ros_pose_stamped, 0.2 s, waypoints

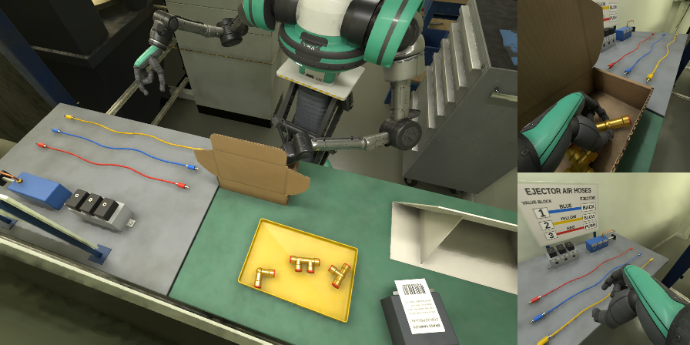R 418 -421 199, 37 44 -82, 77 -64 0, 25, tips 15 19 125, 15 74 126, 6 43 74, -10 41 66, -21 39 59. L 407 -17 16, -18 -49 -85, -94 33 0, 7, tips 17 -31 124, 19 -61 125, 6 -45 63, -10 -43 56, -22 -42 51. Base. Camera 817 303 783, -44 -33 -84, -55 83 -3
right_pose: {position: {x: 0.4182, y: -0.4213, z: 0.1987}, orientation: {x: -0.864, y: -0.404, z: -0.271, w: 0.127}}
right_gripper: {position: 0.0246}
right_thumb: {thumb_x: 0.0150, thumb_y: 0.0192, thumb_z: 0.1246}
right_index: {index_x: 0.0150, index_y: 0.0744, index_z: 0.1258}
right_middle: {middle_x: 0.0062, middle_y: 0.0434, middle_z: 0.0742}
right_ring: {ring_x: -0.0096, ring_y: 0.0406, ring_z: 0.0657}
right_little: {little_x: -0.0211, little_y: 0.0393, little_z: 0.0594}
left_pose: {position: {x: 0.4070, y: -0.0174, z: 0.0165}, orientation: {x: 0.555, y: -0.786, z: 0.156, w: 0.222}}
left_gripper: {position: 0.0075}
left_thumb: {thumb_x: 0.0165, thumb_y: -0.0306, thumb_z: 0.1237}
left_index: {index_x: 0.0192, index_y: -0.0614, index_z: 0.1253}
left_middle: {middle_x: 0.0063, middle_y: -0.0448, middle_z: 0.0627}
left_ring: {ring_x: -0.0101, ring_y: -0.0432, ring_z: 0.0559}
left_little: {little_x: -0.0217, little_y: -0.0416, little_z: 0.0508}
base: {forward: 0.0000, left: 0.0000, turn_left: 0.000}

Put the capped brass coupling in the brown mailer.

right_pose: {position: {x: 0.4188, y: -0.4216, z: 0.1985}, orientation: {x: -0.865, y: -0.404, z: -0.271, w: 0.127}}
right_gripper: {position: 0.0243}
right_thumb: {thumb_x: 0.0150, thumb_y: 0.0193, thumb_z: 0.1246}
right_index: {index_x: 0.0149, index_y: 0.0741, index_z: 0.1258}
right_middle: {middle_x: 0.0061, middle_y: 0.0439, middle_z: 0.0737}
right_ring: {ring_x: -0.0096, ring_y: 0.0406, ring_z: 0.0651}
right_little: {little_x: -0.0217, little_y: 0.0401, little_z: 0.0588}
left_pose: {position: {x: 0.4067, y: -0.0177, z: 0.0125}, orientation: {x: 0.556, y: -0.786, z: 0.154, w: 0.222}}
left_gripper: {position: 0.0083}
left_thumb: {thumb_x: 0.0164, thumb_y: -0.0297, thumb_z: 0.1238}
left_index: {index_x: 0.0162, index_y: -0.0624, index_z: 0.1253}
left_ring: {ring_x: -0.0102, ring_y: -0.0435, ring_z: 0.0557}
left_little: {little_x: -0.0213, little_y: -0.0416, little_z: 0.0507}
base: {forward: 0.0000, left: -0.0001, turn_left: 0.000}
